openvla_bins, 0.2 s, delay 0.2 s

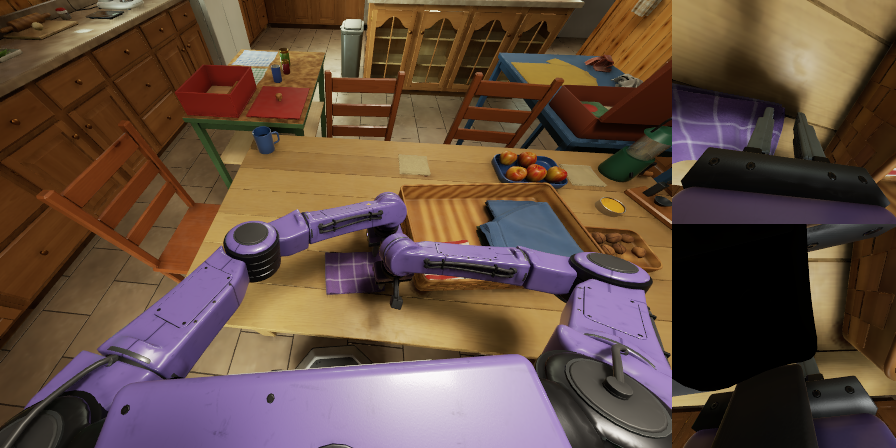R 154 176 674, 5 52 85, 99 -11 1, 30. L 146 89 735, 6 61 79, 99 -10 1, 30. Base. Camera 685, 0 -57 -82

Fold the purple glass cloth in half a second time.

128 128 128 128 128 128 81 128 128 128 128 128 128 81 128 128 128
